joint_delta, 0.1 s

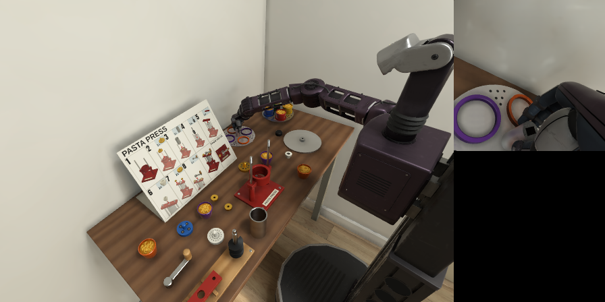R joints 91 13 -116 52 69 -53 72, 692 -103 42, 0 0 -100, 95 -30 0, 16, tips 12 24 105, 20 52 106, 5 53 106, -8 34 55, -18 33 50. Torso joints 597. Base. Camera 0 574 739, 58 -49 -65, -70 -71 -8

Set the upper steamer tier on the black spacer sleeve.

R506507502509501496498484t502518494i498491497m500492496r500500497l501500499
